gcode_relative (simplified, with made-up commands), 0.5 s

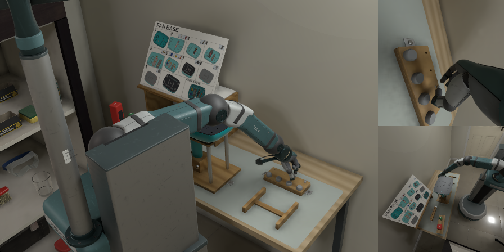R -26 -711 29, -42 -10 -90, 45 -89 -11, 9, tips 17 30 107, 17 64 108, 6 44 74. Base. Camera -866 448 1194, 66 -52 -54, -65 -76 -7

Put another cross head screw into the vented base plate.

G91 G1 X0.1 Y0.2 Z-3.2 A0.0 B0.0 C0.0 S4.5
M100 (thumb) 0.0 4.9 0.0
M100 (index) 1.2 -5.7 0.0
